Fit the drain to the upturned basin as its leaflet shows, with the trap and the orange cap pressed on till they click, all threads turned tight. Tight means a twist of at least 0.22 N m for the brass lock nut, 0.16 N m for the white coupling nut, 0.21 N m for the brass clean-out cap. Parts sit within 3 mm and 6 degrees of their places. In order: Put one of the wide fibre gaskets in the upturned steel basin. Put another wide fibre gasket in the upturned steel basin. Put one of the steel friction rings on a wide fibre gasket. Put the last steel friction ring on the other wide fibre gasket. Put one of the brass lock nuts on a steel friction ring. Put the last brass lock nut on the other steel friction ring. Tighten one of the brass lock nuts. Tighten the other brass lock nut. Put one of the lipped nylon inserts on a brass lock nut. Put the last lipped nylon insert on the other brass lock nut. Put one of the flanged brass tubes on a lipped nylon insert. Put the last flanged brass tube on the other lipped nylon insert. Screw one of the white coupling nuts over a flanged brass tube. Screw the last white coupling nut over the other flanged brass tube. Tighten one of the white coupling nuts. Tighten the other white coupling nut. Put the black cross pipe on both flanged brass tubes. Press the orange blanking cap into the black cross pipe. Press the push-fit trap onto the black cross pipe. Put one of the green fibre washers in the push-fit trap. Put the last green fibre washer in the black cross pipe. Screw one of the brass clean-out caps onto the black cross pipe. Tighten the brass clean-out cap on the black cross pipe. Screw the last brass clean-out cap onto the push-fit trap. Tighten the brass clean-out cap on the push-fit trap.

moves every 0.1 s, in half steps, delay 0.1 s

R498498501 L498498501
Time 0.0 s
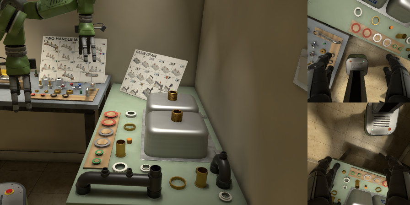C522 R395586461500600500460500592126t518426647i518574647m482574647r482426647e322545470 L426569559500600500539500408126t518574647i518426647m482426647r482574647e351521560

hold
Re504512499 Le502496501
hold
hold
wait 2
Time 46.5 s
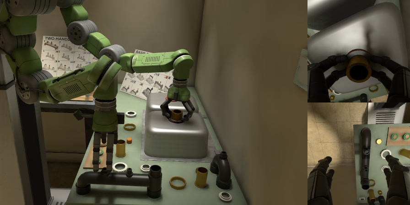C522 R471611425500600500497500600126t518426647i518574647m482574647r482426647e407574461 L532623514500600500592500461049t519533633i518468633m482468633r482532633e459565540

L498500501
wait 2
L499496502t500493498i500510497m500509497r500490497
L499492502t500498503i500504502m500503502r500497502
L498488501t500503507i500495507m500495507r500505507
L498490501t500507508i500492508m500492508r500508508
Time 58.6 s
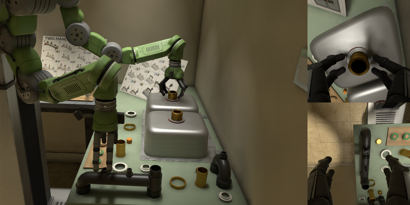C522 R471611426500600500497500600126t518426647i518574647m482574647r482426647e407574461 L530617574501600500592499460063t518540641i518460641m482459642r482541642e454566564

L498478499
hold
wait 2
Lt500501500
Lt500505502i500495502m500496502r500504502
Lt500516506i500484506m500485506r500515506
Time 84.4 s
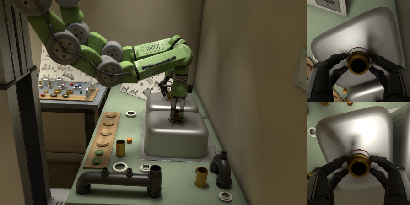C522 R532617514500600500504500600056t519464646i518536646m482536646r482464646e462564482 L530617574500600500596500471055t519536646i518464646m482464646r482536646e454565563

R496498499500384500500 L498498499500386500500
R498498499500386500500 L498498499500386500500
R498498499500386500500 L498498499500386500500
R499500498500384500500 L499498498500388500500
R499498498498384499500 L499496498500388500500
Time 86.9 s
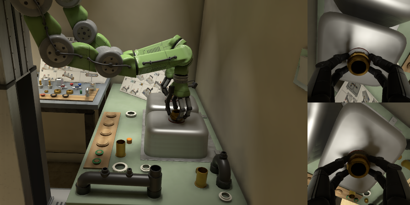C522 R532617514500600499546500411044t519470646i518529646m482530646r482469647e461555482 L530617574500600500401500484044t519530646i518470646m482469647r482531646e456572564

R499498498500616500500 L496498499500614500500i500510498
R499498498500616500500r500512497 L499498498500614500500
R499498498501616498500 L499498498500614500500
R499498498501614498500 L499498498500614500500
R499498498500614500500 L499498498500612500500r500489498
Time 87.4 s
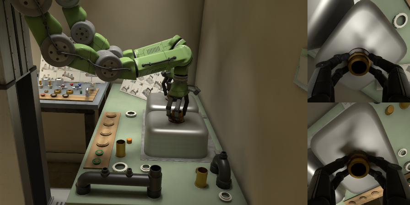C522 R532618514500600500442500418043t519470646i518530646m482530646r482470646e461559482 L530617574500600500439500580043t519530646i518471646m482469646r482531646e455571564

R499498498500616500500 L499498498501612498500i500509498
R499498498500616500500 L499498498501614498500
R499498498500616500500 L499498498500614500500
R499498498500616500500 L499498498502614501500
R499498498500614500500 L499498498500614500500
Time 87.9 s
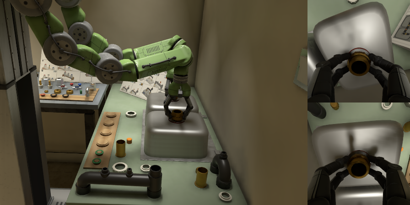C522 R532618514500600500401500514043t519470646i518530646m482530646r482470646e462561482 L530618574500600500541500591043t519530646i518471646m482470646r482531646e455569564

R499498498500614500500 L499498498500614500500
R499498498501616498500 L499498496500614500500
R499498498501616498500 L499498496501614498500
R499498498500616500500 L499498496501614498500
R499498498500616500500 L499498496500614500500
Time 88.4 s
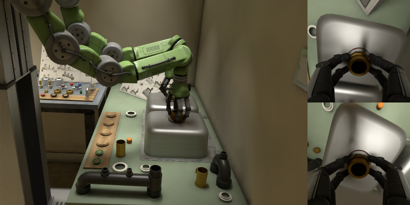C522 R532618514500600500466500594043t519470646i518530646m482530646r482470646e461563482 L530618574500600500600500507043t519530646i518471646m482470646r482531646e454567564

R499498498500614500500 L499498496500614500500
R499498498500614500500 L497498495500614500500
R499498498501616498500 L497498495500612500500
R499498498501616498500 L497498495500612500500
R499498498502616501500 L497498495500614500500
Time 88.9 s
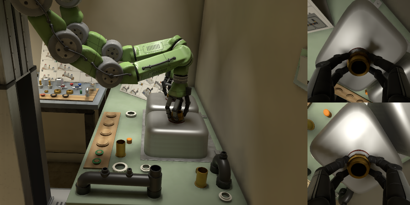C522 R532618514500600499568500573043t519470646i518530646m482530646r482470646e462565482 L530618574500600500554500416044t519530646i518471646m482469646r482531646e454564563

R499498496502616501500 L497498495500614500500
R499498498501606498500 L497498495500606500500
R499498498499566498500 L497498495500566500500
R499496498500524500500 L497498497500524500500
hold
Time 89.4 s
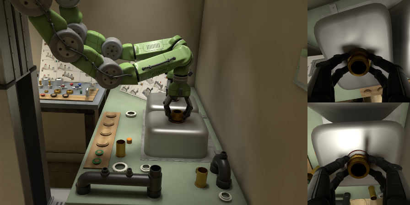C522 R532618514500600499600500498043t519470646i518530646m482530646r482470646e462566482 L530618574500600500474500403043t519530646i518470646m482469646r482531646e454561563

hold
Rt499505499i500492499m500493499r500509498 Lt500496499i500507498m500508498r500492498
Rt500502500i500497500m500498500r500503500 Lt500499500i500502500m500503500r500497500
Rt500499500i500501500m500501500r500499500 Lt500501500i500499500m500499500r500501500
R499498498500492500500t500499500i500501500m500501500r500499500 L497498497500490500500t500502500i500499500m500499500
R499498498500450500500t500498500i500502500m500502500r500498500 L497498497500452500500t500502500i500499500m500499500r500502500
R497498497500408500500t500498500i500502500m500503500r500498500 L497498497500410500500t500503500i500498500m500498500r500503500
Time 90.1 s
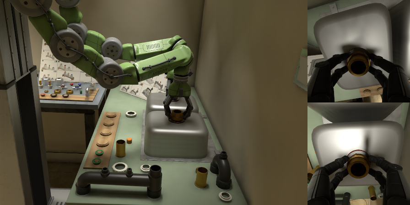C522 R532618514500600500600500505047t519468647i518531646m482531646r482467647e462565482 L530618574500600500481500402047t519532646i518468646m482467647r482532646e454561563

R497500497500388500500t500496500i500505500m500505500r500496500 L497498497501390498500t500503500i500497500m500497500r500504500
R497500497500384500500t500496500 L499498498501388498500
R499498498500384500500 L498498499500388500500i500498500
R496498499500386500500t499499500 L498496499500386500500i500498500
R496498499500386500500 L498498499500386500500t500501500
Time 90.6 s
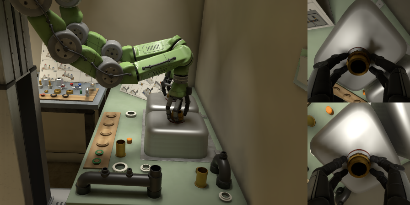C522 R532618514500600500545500589056t519463647i518536646m482536646r482464647e462564482 L530618574500600500574500433054t519535646i518465646m482464647r482535646e454564563

R498500499500384500500 L498498499500388500500
R499498498500384500500 L498498499500388500500t500502501r500501500
R497498497500384500500 L499498498500386500500
R498498499500384500500 L499498498500386500500
R498498499498384499500 L498498499500388500500
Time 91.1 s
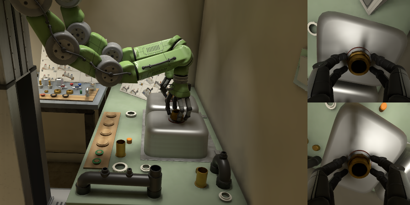C522 R532618514500600500441500581056t518463647i518536646m482536646r482464647e462563482 L530618574500600500594500533057t519537647i518464646m482464647r482536646e454567563

R498498499498384499500 L498498499500388500500
R498498499500384500500 L498498499500386500500
R497498497500386500500 L497498497500386500500
R497498497500386500500 L499498498500388500500
R499498498500384500500 L499498498500388500500
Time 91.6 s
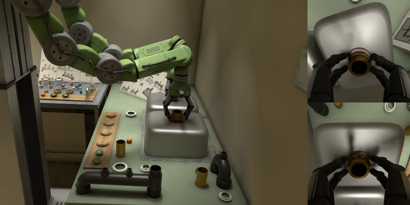C522 R532618514500600499401500485056t518463647i518536646m482536646r482464647e461561482 L530618574500600500516500599057t519537647i518464646m482464647r482536646e455569563

R498500499500384500500 L498498499500388500500
R498498499500384500500 L498498499500386500500
R498498499500384500500 L498498499500386500500
R499498498500384500500 L496498499500388500500
R497498497500384500500 L498496499500388500500
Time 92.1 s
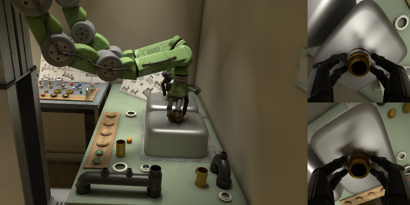C522 R532618514500600499468500405056t518463647i518536646m482536646r482464647e461559482 L530618574500600500421500561057t519537647i518464646m482464647r482536646e455571563

R497498497500386500500 L499498498500386500500
R498498499500386500500e502482501 L499498498501386498500
R498500499500384500500 L498498499501388498500
R498498499500392500500t500503500i500497500m500497500r500503500 L496498499500396500500t499497500i500503500m500503500r500498500
R499498498500434500500t500509500i500492500m500492500r500508500 L498498499500434500500t499491500i500508500m500508500r500492500
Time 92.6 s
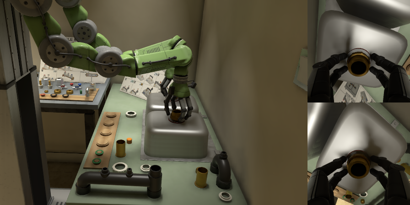C522 R532618514500600500569499428056t518463647i518536646m482536646r482464647e461555482 L530618574500600500408500461057t519537647i518464646m482464647r482536646e455572563

R499498498500476500500t500512500i500488500m500488500r500512500 Lt500488500i500512500m500512500r500488500
Rt500502500i500498500m500498500r500503500 Lt500492500i500507500m500507500r500492501
R499498498500510500500t500504498i500496499m500495499r500506498 L497498497500508500500t500499499i500503500m500505499r500497500
R499500498500550500500t500507497i500490497m500490497r500511497 L497498497500548500500t500496498i500508498m500510497r500492498
R499498498500592500500t500509497i500489497m500488497r500512497 L497500497500590500500t500493497i500512496m500514496r500489496
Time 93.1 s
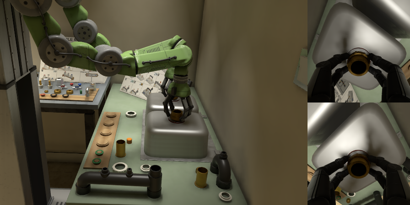C522 R532618514500600499577500437046t518468647i518530646m482531646r482469647e461554482 L530618574500600500413500450045t519530647i518469647m482468647r482531647e455572564

R499498498501612498500 L499498498500610500500
R499498498501616498500 L497498497500614500500
R499496498501616498500 L497498497500614500500i500509498m500512497
R499498498501614498500 L499496498500614500500i500510498
R499498498500616500500 L499496498500614500500r500489498
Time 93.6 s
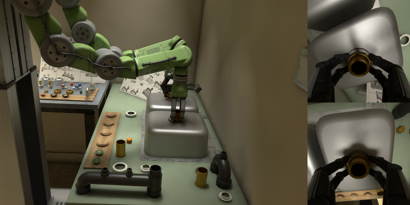C522 R532618514500600499484499401044t519470646i518530646m482530646r482470646e461557482 L530618574500600500413500549043t519530646i518471646m482470646r482531646e455571564

R499496498502616501500 L499496498500614500500
R499496498501616498500 L499496498500614500500
R499498498501616498500 L499496498501614498500
R499498498500614500500 L499496498501614498500
R499498498500616500500 L499496498500614500500
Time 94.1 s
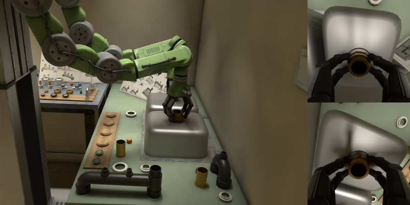C522 R532618514500600500405500469044t519470646i518530646m482530646r482470646e461560482 L530618574500600500502500600043t519530646i518471646m482470646r482531646e455570564

R499498498500616500500 L499496498500614500500
R499496498500616500500 L499496498500614500500
R499496498501616498500 L499496498501614498500
R499498498501616498500 L499496496501614498500
R499498498500616500500 L499496496500614500500
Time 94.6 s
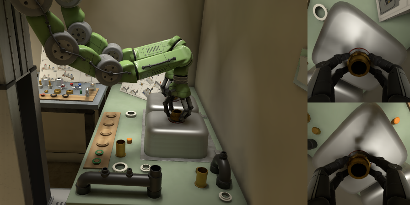C522 R532618514500600500429500571044t519470646i518530646m482530646r482470646e461563482 L530618574500600500589500546043t519530646i518471646m482470646r482531646e454568564

R499498498500614500500 L499498496500614500500
R499496498500614500500 L499498496500614500500
R499498498500616500500 L497496495501614498500
R499498498500616500500 L497496495501614498500
R499496498501616498500 L497498495500614500500
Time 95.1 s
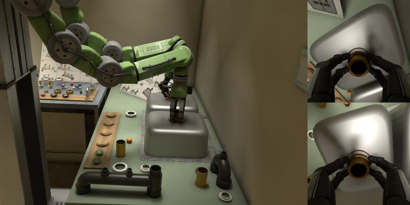C522 R532618514500600500530500595044t519470646i518530646m482530646r482470646e462564482 L530618574500600500582500443043t519530646i518471646m482470646r482530646e454565563

R499496496501616498500 L497496495500614500500
R499498496500616500500 L497496495500614500500
R499498498500616500500 L497498495500614500500
R499496498501608498500 L497498495500606500500
R499496498501566498500 L497496497500566500500
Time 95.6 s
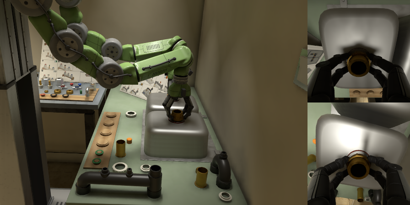C522 R532618514500600499598500518044t519470646i518530646m482530646r482470646e462565482 L530618574500600500490500401043t519530646i518470646m482470646r482530646e454562563

R499496498500522500500
L497496497500504500500
hold
Lt499494499i501510498m501512498r501489498
Rt500505499i500492498m500492498r501508498 Lt499495499i501508498m501509498r501492498
Rt500502500i500497500m500497500r500503500 Lt500498500i500503500m500503500r500497500
Rt500499500i500501500m500501500r500499500 Lt500501500i500499500m500499500r500501500
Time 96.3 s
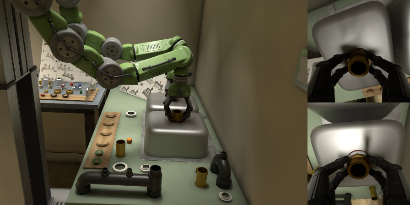C522 R532618514500600499600500498044t519469646i518530646m482530646r482469646e462565482 L530618574500600500470500405044t519530646i518470646m482469646r482530646e454561563

Rt500499500i500502500r500499500 L497498497500498500500i500499500m500499500r500502500
R497498497500492500500t500498500i500502500m500502500r500499500 L497498497500490500500t500502500i500498500m500499500r500502500
R497498497500452500500t500498500i500502500m500503500r500498500 L497498497500452500500t500503500i500498500m500498500r500503500
R497500497500408500500t500497500i500503500m500504500r500497500 L499498498500410500500t500504500i500496500m500497500r500504500
R497500497500388500500 L498498499500390500500m500496500
R496500499500386500500i500503500 L498498499501388498500
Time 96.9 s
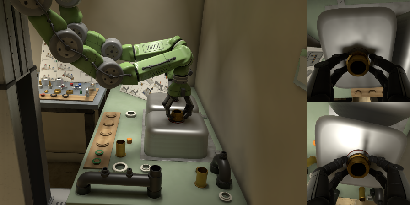C522 R532618514500600499594500534051t519466646i518533646m482533646r482466647e462565482 L530618574500600500506500400051t519533646i518466647m482466647r482534646e454562563

R498498499500386500500r500498500 L498498499501388498500t500501500m500499500
R498498499499384502500m500501500 L498498499500386500500t500501500
R499498498499384502500 L498498499500386500500r500501500
R499498498500384500500m500501500 L499498498500386500500t500501500
R496498499500384500500 L499498498500386500500
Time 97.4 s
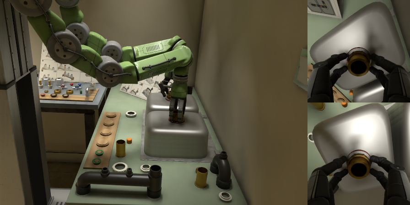C522 R532618514500600500514500599055t519464646i518535646m482535646r482464647e462564482 L530618574500600500590500457055t519535646i518464647m482464647r482536646e454565563

R496498499500384500500 L497498497500386500500
R498498499500384500500t499499500 L496498499500386500500
R499498498500384500500 L498498499500386500500
R499498498500386500500 L498498499500386500500
R499498498500386500500 L499498498500388500500
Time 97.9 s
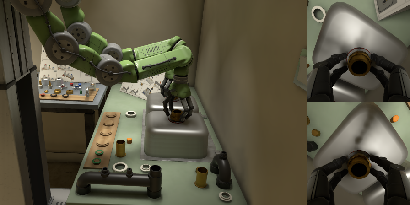C522 R532618514500600500418500557056t518464646i518535646m482536646r482464647e462562482 L530618574500600500580500560056t519536646i518464647m482464647r482536646e454568563

R498498499500384500500 L499498498500388500500
R496498499500384500500 L498498499500386500500
R496498499500384500500 L498496499500386500500
R498500499500384500500 L496498499498386499500
R499498498501384498500 L498498499500386500500
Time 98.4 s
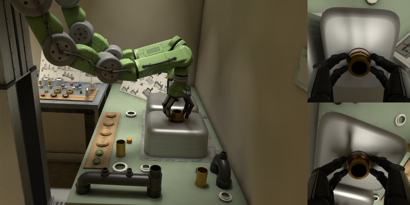C522 R532618514500600500411500454056t518463646i518535646m482536646r482464647e462560482 L530618574500600500486500599056t519536646i518464647m482464647r482536646e455570563

R499498498501384498500 L498498499500386500500
R498498499500386500500 L499498498500386500500
R498498499500386500500 L499498498500386500500
R499498498500384500500 L498498499500388500500
R497498497500384500500 L498498499500388500500
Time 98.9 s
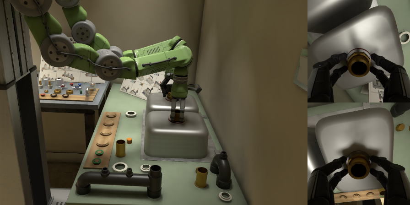C522 R532618514500600500500500400056t518463646i518535646m482536646r482464647e461558482 L530618574500600500406500534056t519536646i518464647m482464647r482536646e455571564

R497498497500384500500 L498498499500386500500
R496500499500394500500t500502500i500498500m500498500r500503500 L497498497501394498500t500498500i500503500m500503500r500497500
R498498499500434500500t500508500i500492500m500492500r500508500 L496498499501434498500t500492500i500508500m500508500r500492500
R499498498500476500500t500512500i500489500m500488500r500512500 L498498499500478500500t500488500i500512500m500512500r500488500
R499498498t500508500i500493500m500493500r500507500 Lt500499500i500502500m500503500r500498500
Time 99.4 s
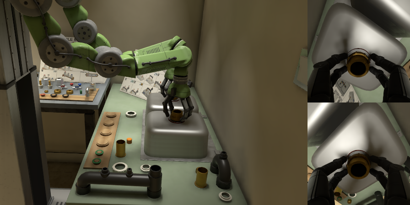C522 R532618514500600500581500441052t518466646i518534646m482534646r482466647e461555482 L530618574500600500416500446051t519534646i518466647m482466647r482534646e455572564

R499498498500510500500t500502500m500498500r500504499 L499498498500508500500t500499499i500505498m500506498r500495499
R499500498500550500500t500505498i500491498m500493498r500509497 L499498498500548500500t500496498i500510497m500511497r500490497
R499500498500592500500t500508497i500487497m500488497r500513496 L497498497500590500500t500493498i500513497m500513497r500488497
R499498498501612498500m500489497 L497498497500610500500
R499498498501616498500 L497496497500614500500
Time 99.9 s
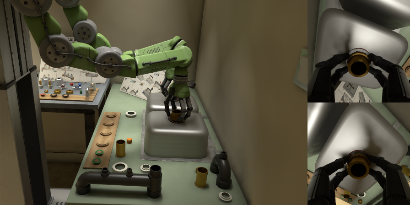C522 R532618514500600500557500418045t518469646i518530646m482530646r482469646e461556482 L530618574500600500403500476043t519530646i518470646m482469646r482530646e455572564

R499498498500616500500i500489497 L497496497500614500500i500511498
R499498498500614500500 L499498498500614500500
R499498498501616498500 L499496498501614498500
R499498498501616498500 L497496497501614498500i500510498
R501498498500616500500 L499496498500614500500m500511497
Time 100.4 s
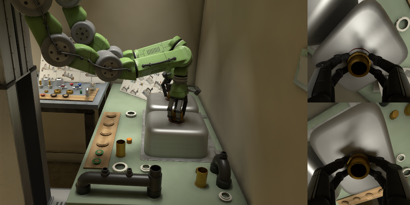C522 R531618514500600500453500412045t518469646i518530646m482529646r482469646e461559482 L530619574500600500433500574043t519530646i518471646m482470646r482531646e455571564

R501498498500616500500 L499498498502614501500
R499498498501616498500 L499496498500614500500
R499498496501614498500 L499496498500614500500
R499498496500616500500 L499496498501614498500
R499498498500616500500 L499496498501614498500
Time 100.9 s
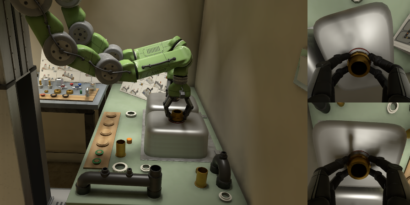C522 R532619514500600500400500501045t518470646i518530646m482530646r482470646e461562482 L530619574500600500534500594043t519530646i518471646m482470646r482531646e455569564

R499498498501616498500 L499496498500614500500
R499498498501616498500 L499496498500614500500
R499498498500616500500 L499496498500614500500
R499498496500616500500 L499496496501614498500
R499498496501614498500 L499496496501612498500
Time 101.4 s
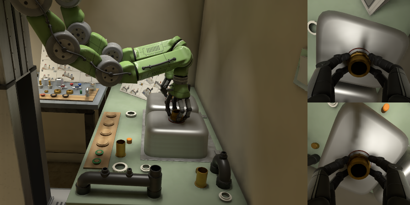C522 R532619514500600500456500590045t518470646i518530646m482530646r482470646e462563482 L530619574500600500599500515043t519530646i518471646m482470646r482531646e454567564

R499498498501614498500 L499496496500614500500
R499498498500616500500 L499496496500614500500
R499498498500616500500 L497498495500614500500
R499498498500616500500 L497498495500614500500
R499498498501616498500 L497496495500614500500
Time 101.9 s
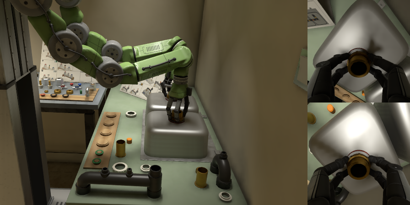C522 R532619514500600500559500581045t518470646i518530646m482530646r482470646e462565482 L530619574500600500560500420043t519530646i518470646m482470646r482530646e454564563

R499498498501616498500 L497496497500614500500
R497498497500608500500 L497496497500606500500
R499498498500566500500 L497496495500566500500
R499498498500524500500
hold
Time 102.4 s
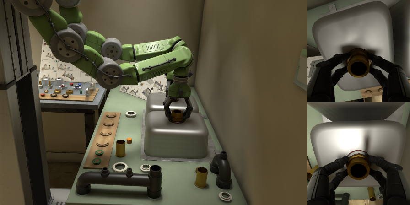C522 R532619514500600499600500500045t518469646i518530646m482529646r482470646e462565482 L530619574500600500472500404043t519529646i518470646m482470646r482530646e454561563

L497496497500500500500
hold
hold
Rt500505499i500491498m500493498r500509498 Lt499496499i500509498m500508498r500492498
R499496498501498498500t500502500i500497500m500497500r500503500 L497496497500498500500t500499500i500503500m500503500r500497500
Rt500499500i500501500m500501500r500499500 Lt500501500i500499500m500499500r500501500
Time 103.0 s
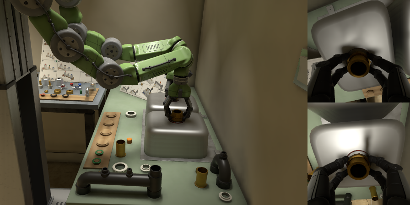C522 R532619514500600499600500498045t518469646i518530646m482529646r482469646e462565482 L530619574500600500470500405043t519529646i518470646m482470646r482530646e453561563

R497498497500490500500t500499500m500502500r500499500 L497496497500490500500t500501500i500499500m500499500
R497498497500450500500t500498500i500502500m500502500r500499500 L497498497500452500500t500502500i500498500m500499500r500502500
R497498497500408500500t500498500i500502500m500503500r500498500 L499498498500410500500t500503500i500498500m500498500r500503500
R497500497500390500500t500497500i500503500m500503500r500497500 L499498498500390500500t500504500i500497500m500497500r500505500
R498500499499386502500t500498500 L498498499500386500500i500497500m500497500r500503500
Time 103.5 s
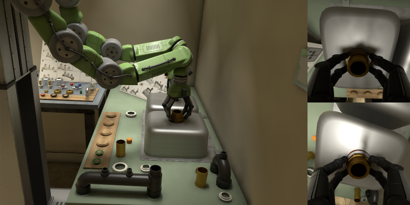C522 R532619514501600500590500544051t519466646i518533646m482532646r482467646e462565482 L530619574500600500516500401050t519532646i518466647m482466647r482533646e454562563

R498498499500384500500t500499500 L496498499500386500500r500502500
R498498499500384500500m500502500 L496500499500386500500
R499498498500384500500i500501500r500499500 L499498498500386500500t500501500r500501500
R496498499500384500500t500499500m500502500 L498498499500386500500
R498498499500384500500i500502500r500499500 L498498499500386500500t499501501
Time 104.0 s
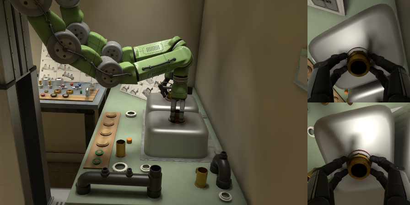C522 R532619514500600500503500600054t519465646i518535646m482535646r482465646e462564482 L530619574500600500595500468055t519535646i518464647m482464647r482535646e454565563

R498498499500384500500 L498498499500386500500t499501501
R497498497500384500500i500501501m500501501 L499498498500388500500
R497498497498384499500 L499498498500386500500
R499498498498384499500 L498498499500386500500
R498500499500384500500 L498498499500386500500
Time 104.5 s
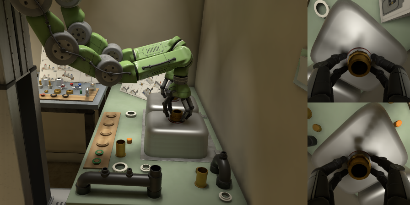C522 R532619514500600500412500548057t519464646i518537647m482536647r482464646e461563482 L530619574500600500573500568056t518536647i518464647m482464647r482536646e454568563

R498498499500384500500 L496498499500386500500
R498498499500384500500 L499498498500388500500
R496498499500384500500 L499498498500388500500
R497498497500384500500 L498498499500386500500
R499498498500384500500 L498498499500386500500
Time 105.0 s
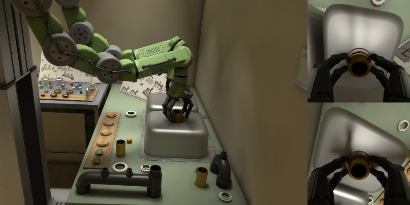C522 R532619514500600500418500443057t519464646i518536647m482536647r482464646e461561482 L530619574500600500475500597056t518536647i518464647m482464647r482536646e454570563

R499498498500384500500 L498498499500386500500
R498498499500386500500 L496498499500386500500
R498498499500384500500 L499496498498386499500
R499498498500384500500 L499498498498388499500
R497498497500384500500 L498498499500386500500
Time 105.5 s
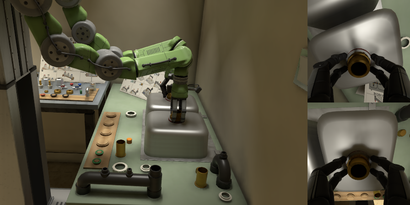C522 R532619514500600500513499401057t519464646i518536647m482536647r482464646e461558482 L530619574500600500403500524056t518536647i518464647m482464647r482536646e455571564

R499498498500384500500 L498498499500386500500
R498498499500392500500t500502501i500497500m500497500r500503501 L499498498500394500500t500497500i500503500m500503500r500497501
R498498499500434500500t500508501i500491500m500491500r500508501 L496498499500434500500t500491500i500509500m500508500r500492501
R496500499500478500500t500512500i500488500m500488500r500512500 Lt500488500i500512500m500512500r500488500
Rt500502499i500497499m500497499r500503499 Lt500497499i500504499m500504499r500496499
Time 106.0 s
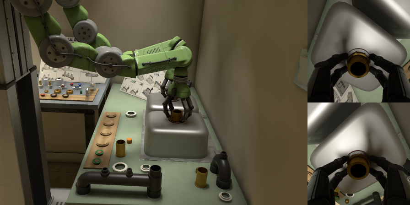C522 R532619514500600499583500444048t519468647i518532647m482532647r482468647e461555482 L530619574500600500417500444047t518531647i518468647m482467647r482532647e455572564

R499498498500508500500t500503498i500495498m500494498r500506498 L499498498500508500500t500497499i500508498m500508498r500493498
R499498498500544500500t500506498i500489497m500489497r500511497 L499498498500544500500t500493497i500513496m500513496r500488496
R499498498500582500500t500509498i500488497m500487497r500513497 L499498498500584500500r500488497
R499498498501600498500 L497498497501602498500
R499496498501606498500 L497496497501606498500
